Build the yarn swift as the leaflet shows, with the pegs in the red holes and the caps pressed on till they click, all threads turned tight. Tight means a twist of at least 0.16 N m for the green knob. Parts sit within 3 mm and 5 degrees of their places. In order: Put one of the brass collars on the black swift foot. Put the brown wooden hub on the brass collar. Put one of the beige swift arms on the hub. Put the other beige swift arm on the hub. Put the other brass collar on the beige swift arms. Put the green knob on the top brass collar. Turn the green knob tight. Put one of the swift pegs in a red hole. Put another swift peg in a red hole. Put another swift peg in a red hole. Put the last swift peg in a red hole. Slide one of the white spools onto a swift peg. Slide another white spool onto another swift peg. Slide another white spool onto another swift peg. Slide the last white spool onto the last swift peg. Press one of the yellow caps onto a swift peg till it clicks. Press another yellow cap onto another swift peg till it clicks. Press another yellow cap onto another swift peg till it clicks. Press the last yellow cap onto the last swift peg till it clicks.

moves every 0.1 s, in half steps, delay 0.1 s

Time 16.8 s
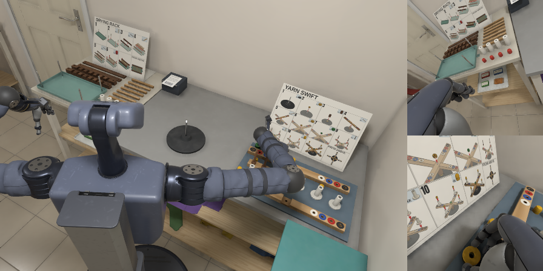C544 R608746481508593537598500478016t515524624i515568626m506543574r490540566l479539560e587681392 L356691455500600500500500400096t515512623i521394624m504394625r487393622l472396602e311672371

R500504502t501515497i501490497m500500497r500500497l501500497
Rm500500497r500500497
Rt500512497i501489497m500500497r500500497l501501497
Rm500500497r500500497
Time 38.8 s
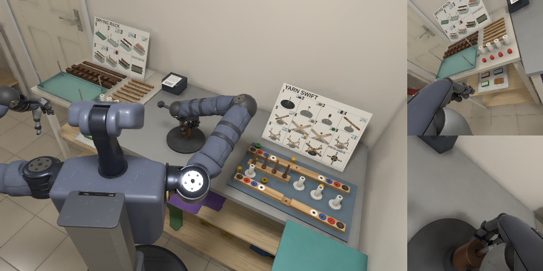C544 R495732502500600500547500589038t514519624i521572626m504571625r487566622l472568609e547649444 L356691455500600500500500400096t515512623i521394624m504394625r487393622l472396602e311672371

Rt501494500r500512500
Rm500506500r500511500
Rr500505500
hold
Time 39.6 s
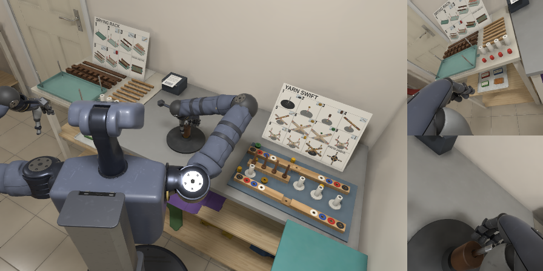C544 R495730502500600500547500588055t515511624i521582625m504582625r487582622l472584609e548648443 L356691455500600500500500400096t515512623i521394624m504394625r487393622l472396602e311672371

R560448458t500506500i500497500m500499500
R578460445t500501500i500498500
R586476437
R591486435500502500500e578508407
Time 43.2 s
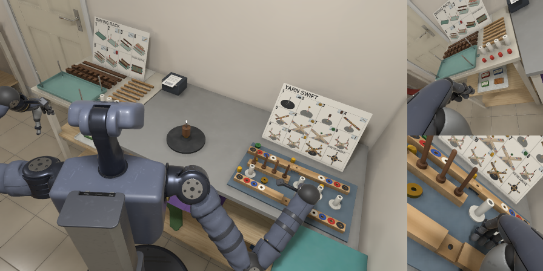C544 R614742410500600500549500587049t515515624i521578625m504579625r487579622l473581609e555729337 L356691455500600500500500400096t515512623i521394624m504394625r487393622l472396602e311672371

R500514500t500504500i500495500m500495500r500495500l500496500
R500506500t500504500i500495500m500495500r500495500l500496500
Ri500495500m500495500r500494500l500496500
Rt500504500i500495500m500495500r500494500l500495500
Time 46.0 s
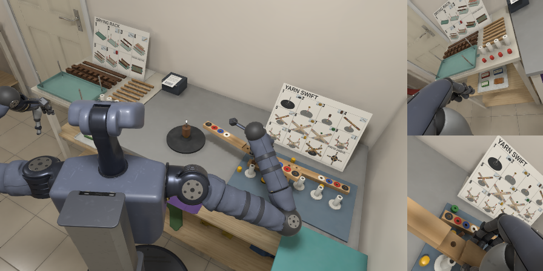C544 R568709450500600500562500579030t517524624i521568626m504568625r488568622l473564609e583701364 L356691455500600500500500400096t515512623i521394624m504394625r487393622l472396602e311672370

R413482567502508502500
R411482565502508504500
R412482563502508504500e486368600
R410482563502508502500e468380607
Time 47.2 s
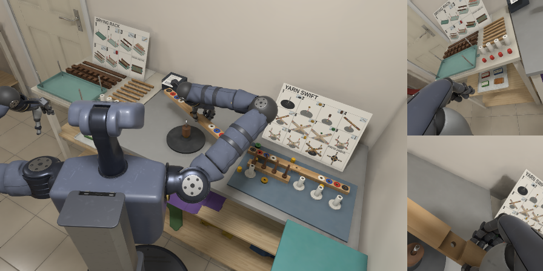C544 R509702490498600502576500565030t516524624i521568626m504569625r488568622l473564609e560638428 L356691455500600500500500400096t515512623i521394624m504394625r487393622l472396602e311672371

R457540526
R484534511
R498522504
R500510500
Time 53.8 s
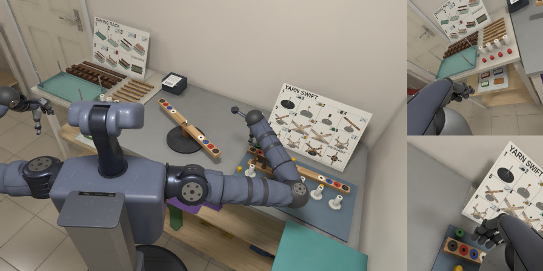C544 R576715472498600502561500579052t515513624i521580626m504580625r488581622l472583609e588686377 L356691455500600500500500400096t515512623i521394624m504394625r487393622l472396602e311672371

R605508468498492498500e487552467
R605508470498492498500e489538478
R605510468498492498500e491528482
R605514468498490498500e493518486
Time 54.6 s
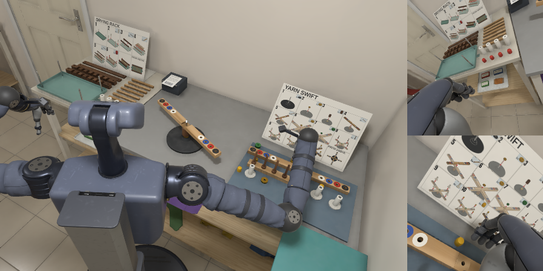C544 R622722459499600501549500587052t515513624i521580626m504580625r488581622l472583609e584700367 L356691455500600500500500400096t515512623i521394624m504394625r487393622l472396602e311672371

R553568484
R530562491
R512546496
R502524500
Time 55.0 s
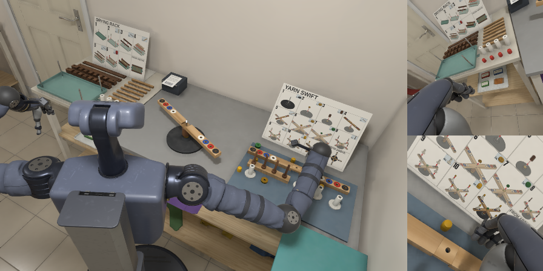C544 R635735455499600500547500588052t515513624i521580626m504580625r488581622l472583609e583702367 L356691455500600500500500400096t515512623i521394624m504394625r487393622l472396602e311672371

R498510500
hold
hold
R500498500
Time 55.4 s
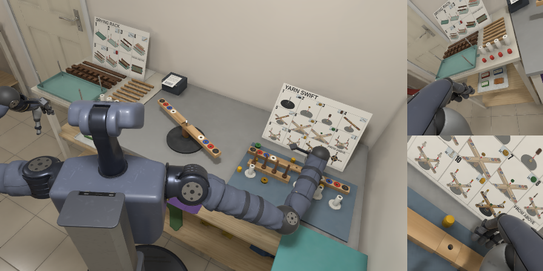C544 R635739455500600501547500588052t515513624i521580626m504580625r488581622l472583609e583703367 L356691455500600500500500400096t515512623i521394624m504394625r487393622l472396602e311672371

R500506500
R500516500498500500500
R500526500t500505500i500494500m500495500r500495500l500496500
R500528500
R500522500t499505500i500494500m500495500r500495500l500496500
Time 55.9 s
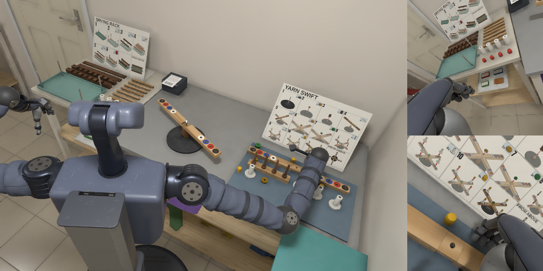C544 R635742455500600500547500588050t516514624i521578626m504579625r488580622l472582610e583704367 L356691455500600500500500400096t515512623i521394624m504394625r487393622l472396602e311672371

R500510500t499504500i500493499m500495500r500495500l500496500
Rt500504500i500493500m500495500r500495500l500496500
Rt500504500i500494500m500495500r500494500l500496500
Rt500504500i500501500m500495500r500494500l500496500
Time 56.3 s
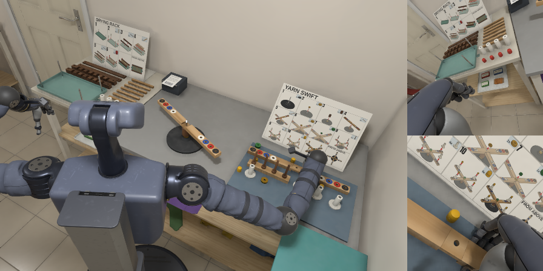C544 R635745455500600500547500588036t515520625i521570626m504572625r488573622l472576609e582705367 L356691455500600500500500400096t515512623i521394624m504394625r487393622l472396602e311672371

Rt500499500i500501499m500495500r500494500l500496500
Rt500502499i500496499m499500500r500499500l500494500
Rt501516497i499489498m500498499r500497499l500492500
Rt503530492i499484496m500495498r500496499
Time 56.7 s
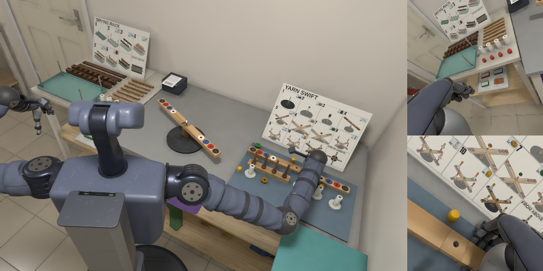C544 R635745455500600500547500588034t515519625i521569625m504568625r487568622l472571609e582705367 L356691455500600500500500400096t515512623i521394624m504394625r487393622l472396602e311672371

Rt504537487i499481494m501492497r500495498
R500498500
R500486500t503536487i500479494m500491497r501494498l500499500
R500470500i500479493r501495499
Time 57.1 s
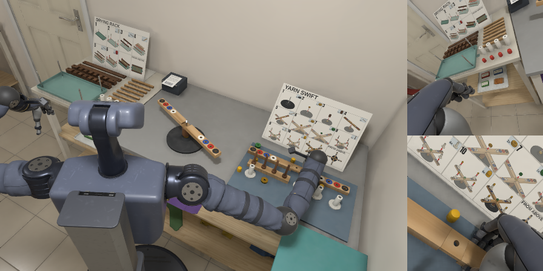C544 R635745455500600500547500588030t515523624i521568625m504568625r487568622l472565610e582705367 L356691455500600500500500400096t515512623i521394624m504394625r487393622l472396602e311672371

R498448502i499478493
R492432504e508476502
R476418509
R455412516500498500500
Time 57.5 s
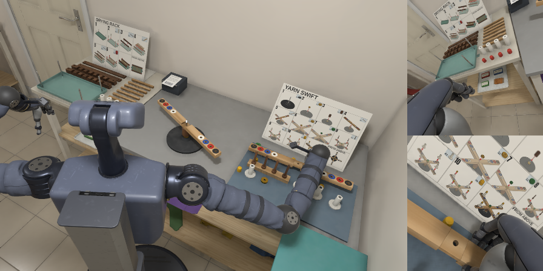C544 R634735455500600500547500588030t515523624i521568626m504568625r488568622l472564609e583702367 L356691455500600500500500400096t515512623i521394624m504394625r487393622l472396602e311672371

R437422526500488500500
R423438531500478502500
R413454535498472502500
R404464538500470502500
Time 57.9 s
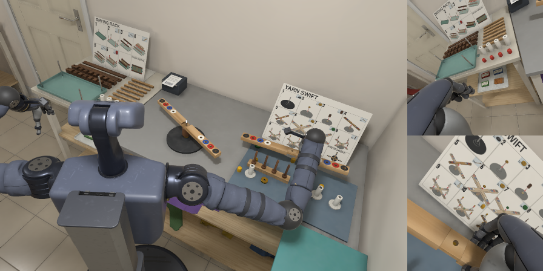C544 R622719460500600500539500592030t516523624i521568626m504568625r488568622l472564609e585698369 L356691455500600500500500400096t515512623i521394624m504394625r487393622l472396602e311672370

R400474540500470502500e508476512
R400482540500472502500e508472512
R398486540500474502500e507472518
R398486540500474504500e507468520
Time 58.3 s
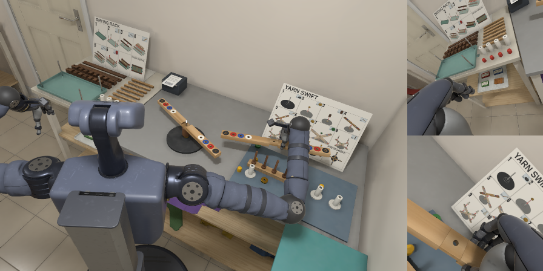C544 R601713468500600499518501598030t516523624i521568626m504568625r488568622l472564609e586693372 L356691455500600500500500400096t515512623i521394624m504394625r487393622l472396602e311672371

R398488540500474504500e509456526
R398488540502474502500
R398488540502474502500
R398484542500474502500
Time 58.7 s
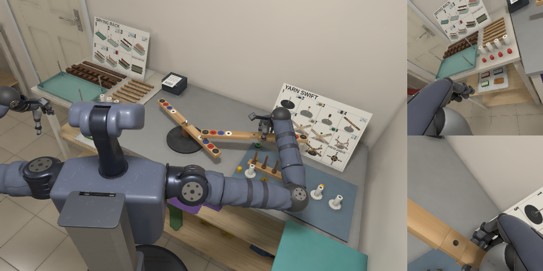C544 R581711476499600498501502600030t516523624i521568626m504568625r488568622l472564609e588685377 L356691455500600500500500400096t515512623i521394624m504394625r487393622l472396602e311673371

R398486540500474504500t501535487m501491497
R398488540502476504500
R398488542502476502500
R400486542500474502500
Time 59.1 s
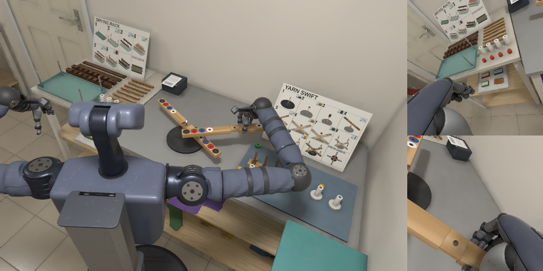C544 R556709486499600498480502598030t515523624i521568626m504568625r488568622l472564609e587669388 L356691455500600500500500400096t515512623i521394624m504394625r487393622l472396602e311673371

R400488542500474502500
R398488542502476504500
R398486542502474504500
R400486542502472502500
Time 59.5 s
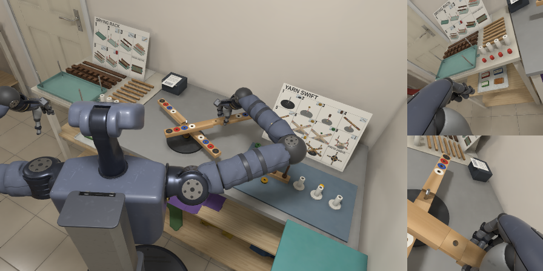C544 R534706495498600497461502592030t515523624i521568626m504568625r488568622l472564609e581654403 L356691455500600500500500400096t515512623i521394624m504394625r487393622l472396602e311673371

R400492542502470502500
R404498540502470504500
R415508537500478504500
R431516531500488502500
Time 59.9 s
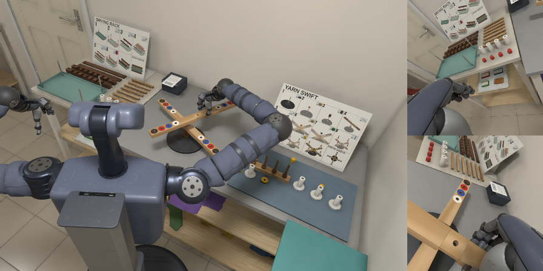C544 R513705503498600497442501581030t515523624i521568626m504568625r488568622l472564609e571646419 L356691455500600500500500400096t515512623i521394624m504394625r487393622l472396602e311673371

R457522518502494500500
R480524509
R494514502
hold
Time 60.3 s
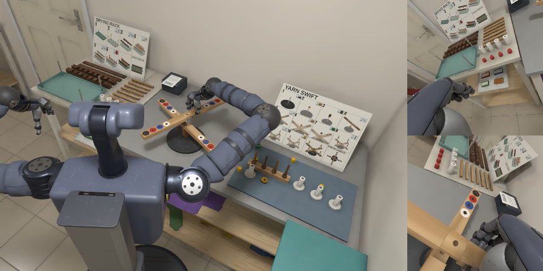C544 R502710508498600497437501577030t515523624i521568626m504568625r488568622l472564609e564646427 L356691455500600500500500400096t515512623i521394624m504394625r487393622l472396602e311673371

R502498500500500502500
hold
hold
hold
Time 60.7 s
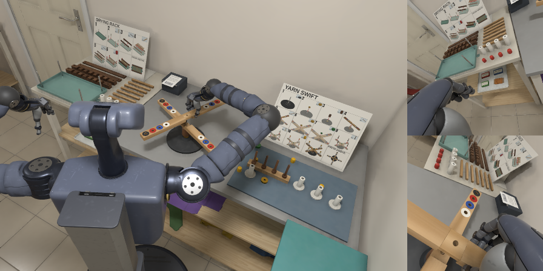C544 R502711508498600497437501577030t515523624i521568626m504568625r488568622l472564609e564646427 L356691455500600500500500400096t515512623i521394624m504394625r487393622l472396602e311673371

R500502498500498504500
R498506498500498508500
R498508500e502502502
R500508502e496494506
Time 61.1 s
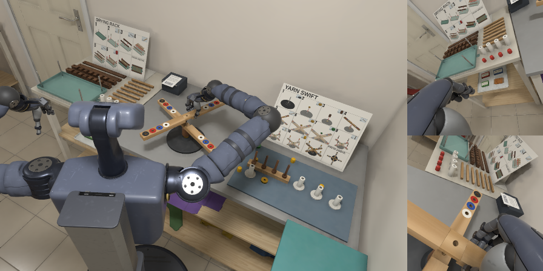C544 R502712507495600497436499577030t515523624i521568626m504568625r488568622l472564609e565648427 L356691455500600500500500400096t515512623i521394624m504394625r487393622l472396602e311673371

R498508502500498500500
R500510500
R500508500
R502510500
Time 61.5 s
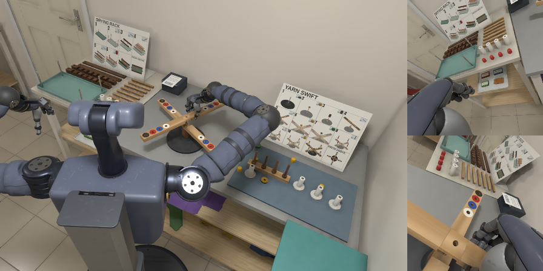C544 R501714508494600497435498576030t515523624i521568626m504568625r488568622l472564609e565648428 L356691455500600500500500400096t515512623i521394624m504394625r487393622l472396602e311672370

R500510498
R500508498
R500508500
R500510500
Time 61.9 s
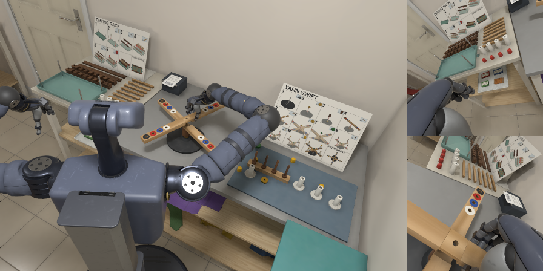C544 R502716508494600497435499576030t515523624i521568626m504568625r488568622l472564609e565648429 L356691455500600500500500400096t515512623i521394624m504394625r487393622l472396602e311672370

R500510500
R500508500
R500508498t501535487i500477492
R500508498
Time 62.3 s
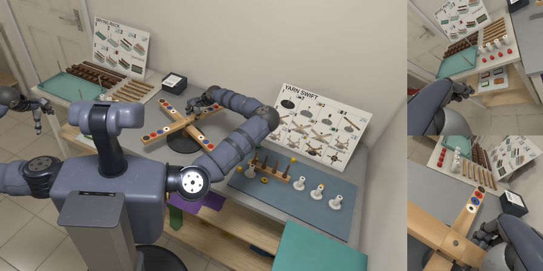C544 R502719508494600497435499576030t515523624i521568626m504568625r488568622l472564609e565649429 L356691455500600500500500400096t515512623i521394624m504394625r487393622l472396602e311672370

R500510498
R500510500
R500512500
R500510500
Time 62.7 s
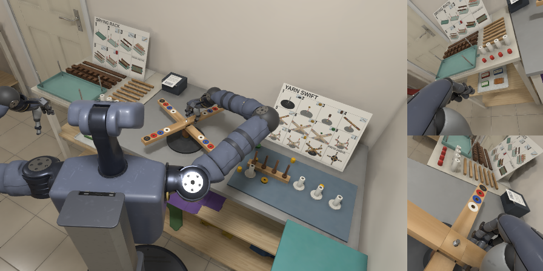C544 R501721508494600497435499576030t515523624i523567626m504568625r488569622l472564609e565650430 L356691455500600500500500400096t515512623i521394624m504394625r487393622l472396602e311672370

R500508498
R500508498
R500510498
R500510500
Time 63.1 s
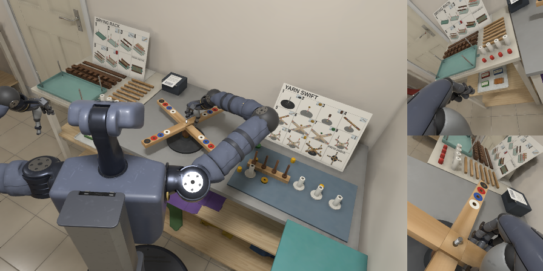C544 R502723508494600497435498576030t515523624i523567626m504568625r488569622l472564610e564651430 L356691455500600500500500400096t515512623i521394624m504394625r487393622l472396602e311672370

hold
hold
R500498498
hold
hold
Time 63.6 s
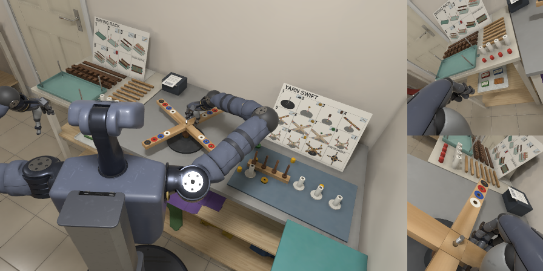C544 R502725508494600497435499576030t515523624i523567626m504568625r488569622l472564610e564651430 L356691455500600500500500400096t515512623i521394624m504394625r487393622l472396602e311672370

hold
R500500498t501519496i498488497m500496499r500497499
Rt500499500i500499500m500499500r500499500
Rt500499500i500501500m500501500r500502500l500502500
Rt500498500i501503500m500503500r500503500l500503500
R500502500t500498500i501504500m500504500r500505500l500505500
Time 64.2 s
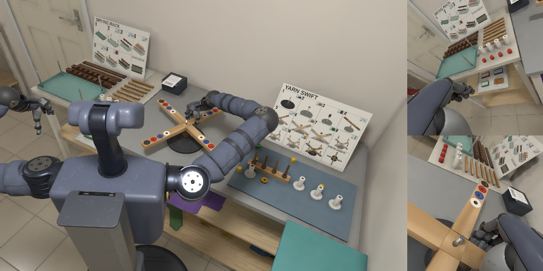C544 R501725508494600497435499576034t515520625i522569626m504570625r488570622l472565610e564651430 L356691455500600500500500400096t515512623i521394624m504394625r487393622l472396602e311672370

Rt500494499i500508499m500508499r500507500l500511500
Rt500493499i499509499m500508500r500508500l500513500
Rt500496500i498506500m500505500l500511500
Ri499502500
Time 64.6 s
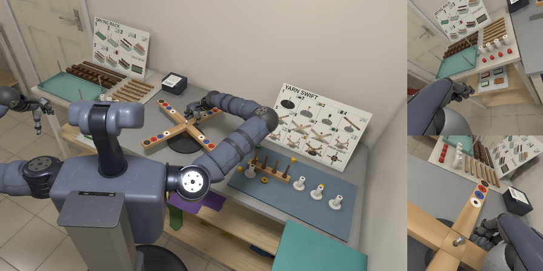C544 R501725508494600497435499576049t515514624i522578625m504578625r488578622l472578610e564652431 L356691455500600500500500400096t515512623i521394624m504394625r487393622l472396602e311672370

R500492500
R500480500t500501500
R500464500
R500448498
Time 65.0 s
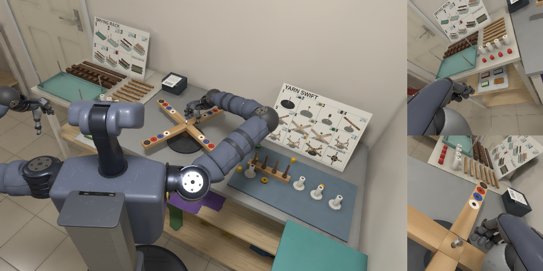C544 R501723508494600497435499576050t515514625i521579625m504579625r488580622l472582610e564651430 L356691455500600500500500400096t515512623i521394624m504394625r487393622l472396602e311672370

R500446500
R500460500
R500478500
R502492500
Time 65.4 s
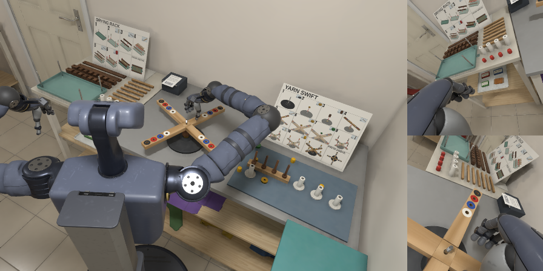C544 R501713508494600497435498576049t515514624i521579625m504579625r488580622l472582610e565647428 L356691455500600500500500400096t515512623i521394624m504394625r487393622l472396602e311672370

hold
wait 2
Rt500499500i500502500m500501500
Rt500493501i500509501m500505501r500493498l500498500
Rt500483501i501518501m501514501r501473485l503481496
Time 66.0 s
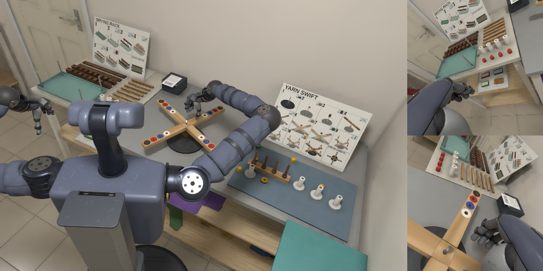C544 R502712508494600497435499576049t515514624i522579625m504579625r488580622l472582610e565647428 L356691455500600500500500400096t515512623i521394624m504394625r487393622l472396602e311672370

Rt500478499i502519500m501522501r502463465l506461480
Rt500481497i502517497m502521499r502471453l506463462
Ri501509498r501488465l501479459
Rm501506499r501498483
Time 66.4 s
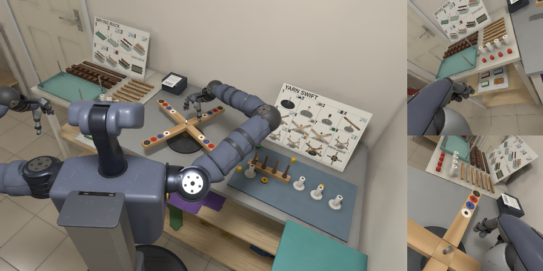C544 R502712508494600497435499576093t515493624i523601626m506601626r489541587l477542588e565647428 L356691455500600500500500400096t515512623i521394624m504394625r487393622l472396602e311672370

Rl500502490
Rr500500498l500501496
Rr500501496l501501497
hold
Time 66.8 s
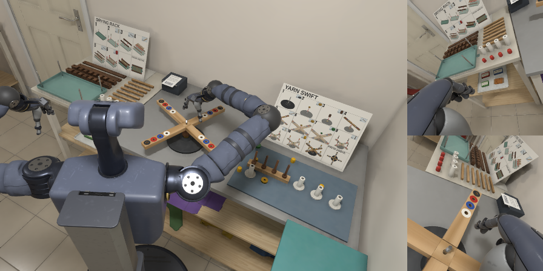C544 R502712508494600497435499576096t515488623i524606624m506606625r490539569l478539562e565647428 L356691455500600500500500400096t515512623i521394624m504394625r487393622l472396602e311672370

Rr500500498
hold
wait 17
Re492484500
hold
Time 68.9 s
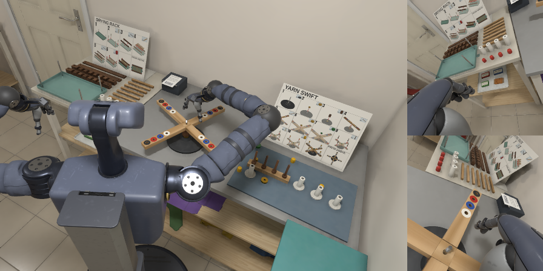C544 R502712508494600497435499576096t515488623i524606624m506606625r490540566l479539560e565647428 L356691455500600500500500400096t515512623i521394624m504394625r487393622l472396602e311672370

hold
hold
hold
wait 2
R504490496
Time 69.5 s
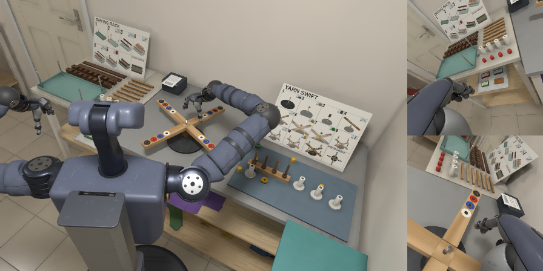C544 R502712508494600497435499576096t515488623i524606624m506606625r490540566l479539560e564645428 L356691455500600500500500400096t515512623i521394624m504394625r487393622l472396602e311672370

R512480488
R529478477
R541484468500502500500t500510502i500496501m500496500
R539492469500512500500t500518502i500488501m500488500
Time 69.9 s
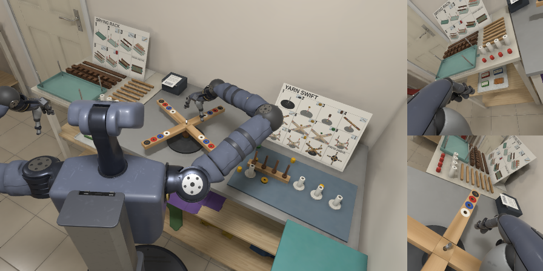C544 R503709506494600497435498576096t515488623i524606624m506606625r490540566l479539560e566645424 L356691455500600500500500400096t515512623i521394624m504394625r487393622l472396602e311672370

R531496475498524500500i500487501m500488500
R527496477498532498500t500512500i500489500m500488500
R527498477498534498500t500512500i500490500m500488500
R529498475500536500500t500513500i500490500m500488500
